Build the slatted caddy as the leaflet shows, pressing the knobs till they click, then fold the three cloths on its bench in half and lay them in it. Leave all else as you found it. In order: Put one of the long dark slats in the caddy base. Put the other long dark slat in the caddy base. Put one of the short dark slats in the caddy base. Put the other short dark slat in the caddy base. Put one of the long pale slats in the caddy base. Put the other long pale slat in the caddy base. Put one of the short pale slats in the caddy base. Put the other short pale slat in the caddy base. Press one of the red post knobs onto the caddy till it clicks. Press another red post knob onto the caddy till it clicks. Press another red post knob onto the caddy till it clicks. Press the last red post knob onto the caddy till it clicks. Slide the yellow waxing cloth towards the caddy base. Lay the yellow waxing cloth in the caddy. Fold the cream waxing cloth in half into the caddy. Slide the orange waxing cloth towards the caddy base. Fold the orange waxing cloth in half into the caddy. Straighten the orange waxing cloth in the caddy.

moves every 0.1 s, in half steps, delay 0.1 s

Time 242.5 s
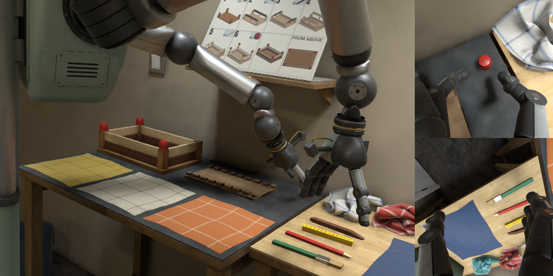C513 R574575456500600500453500588126t500425645i523574647m500574647r477574647e535457409 L581600570556574537544511411045t500532645i523397629m500469646r477397629e482508576

hold
hold
hold
L495498505
hold
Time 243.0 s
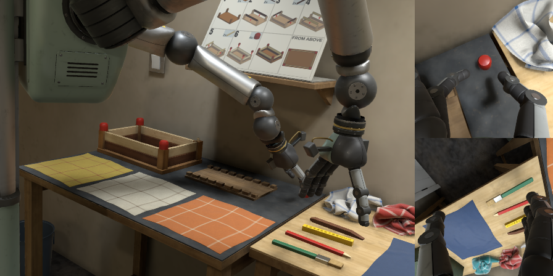C513 R574575456500600500453500588126t500425645i523574647m500574647r477574647e535457409 L581600570556574537544511411045t500532645i523397629m500469646r477397629e482508576

hold
hold
L498500502
L502502502
L503504505
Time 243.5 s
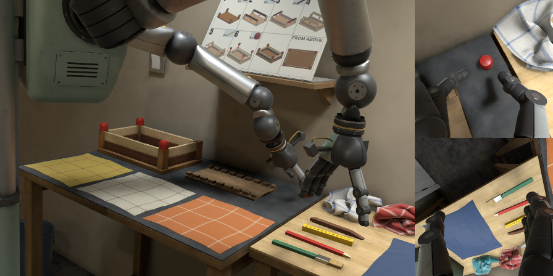C513 R574575456500600500453500588126t500425645i523574647m500574647r477574647e535457409 L580600571556574537544511411045t500532645i523397629m500469646r477397629e481508577

L505504505500502498500
L505504503
L505504505
L503504505
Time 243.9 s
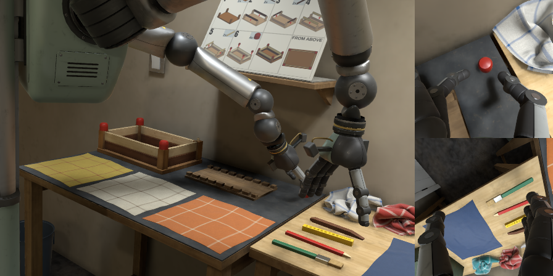C513 R574575456500600500453500588126t500425645i523574647m500574647r477574647e536457409 L582602572556574537544511411045t500532645i523397629m500469646r477397629e482509575

L503506503
L505506503
L503506505
L503506507
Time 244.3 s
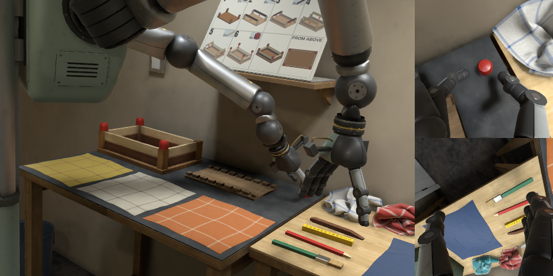C513 R574575456500600500453500588126t500425645i523574647m500574647r477574647e535457408 L584603572557574537544511411045t500532645i523397629m500469646r477397629e482511573

L503506505
L503504503500500498500
L503504503
L503506505
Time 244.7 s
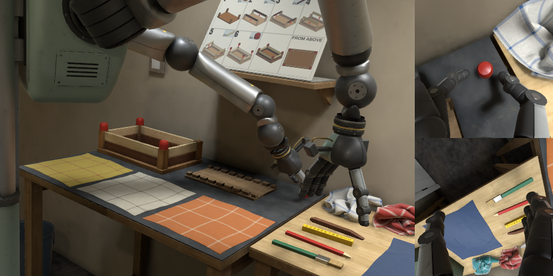C513 R574575456500600500453500588126t500425645i523574647m500574647r477574647e535457408 L585605573557574537544511411045t500532645i523397629m500469646r477397629e483512571

L501508504
L502508502
L502506502
L502506502
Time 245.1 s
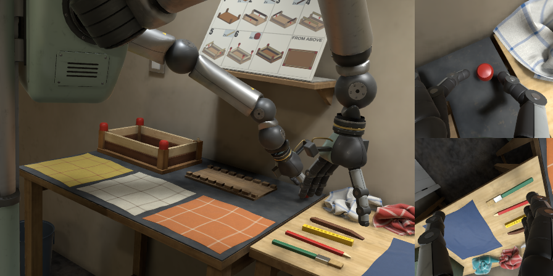C513 R574575456500600500453500588126t500425645i523574647m500574647r477574647e535457409 L587608574557573537544511411045t500532645i523397629m500469646r477397629e483515568

L501506504
L502506502
L502506502
L500506502
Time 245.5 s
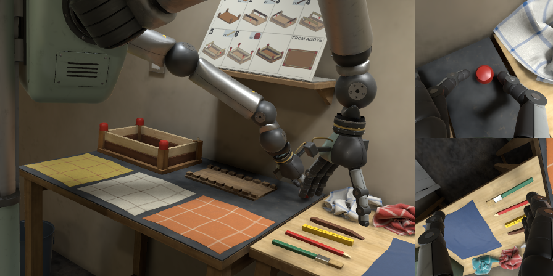C513 R574575456500600500453500588126t500425645i523574647m500574647r477574647e535457409 L588609575557573537544511411045t500532645i523397629m500469646r477397629e483516566

hold
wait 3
Lt500498500m500501500
Lt500495500m500505500
Lt500495500
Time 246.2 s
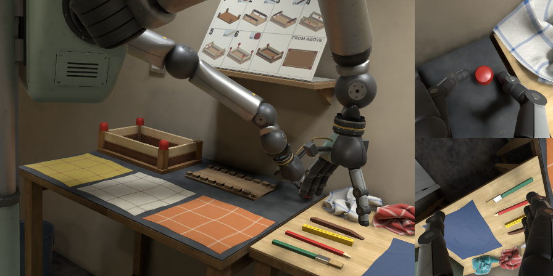C513 R574575456500600500453500588126t500425645i523574647m500574647r477574647e535457409 L588610575557573537544511411044t500532645i523397629m500470646r477397629e483517565

Lt500495500
Lt500495500m500504500
Lt500495500m500504500
Lt500495500m500504500
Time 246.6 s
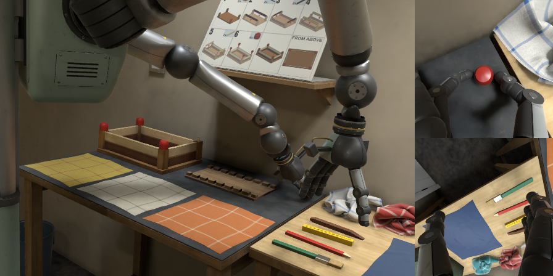C513 R574575456500600500453500588126t500425645i523574647m500574647r477574647e535457409 L588610575557573537544511411035t500527645i523397629m500474646r477397629e483517565

Lt500495500m500504500
Lt500499500m500501500
Lt500488495i500503502m500519493r500503503
Lt500476489i500506505m500536482r500506505
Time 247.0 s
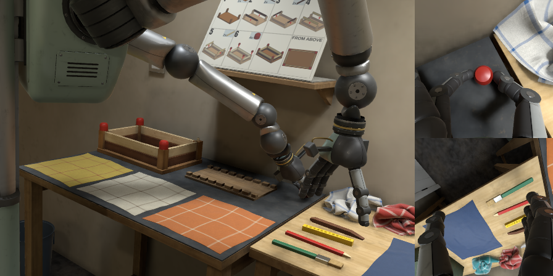C513 R574575456500600500453500588126t500425645i523574647m500574647r477574647e535457409 L588610575557573537544511411029t500523645i523397629m500476647r477397629e483517565

Lt500468484i500506505m500546472r500506505
Lt500470485i500506505m500544473r500506505
Lt500470485i500506505m500545473r500506505
Li500507505r500506505
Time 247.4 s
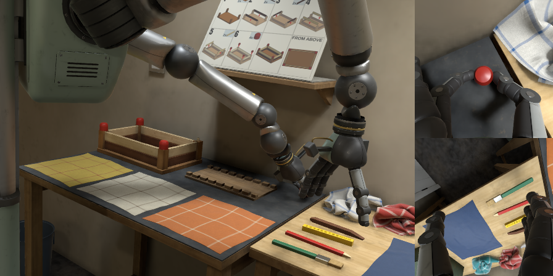C513 R574575456500600500453500588126t500425645i523574647m500574647r477574647e535457409 L588610575557573537544511411024t500521644i523404635m500479646r477403634e483517565

Li500507504r500507505
Li500507504
Li500507504
Li500507504r500502501
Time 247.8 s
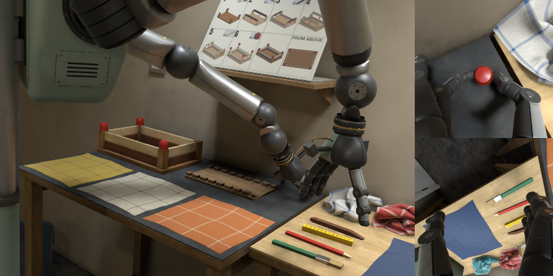C513 R574575456500600500453500588126t500425645i523574647m500574647r477574647e535457409 L588610575557573537544511411024t500521644i523412640m500479646r477411640e483517565

Li500507504r500503501
hold
Li500504502r500504502
Lr500506503
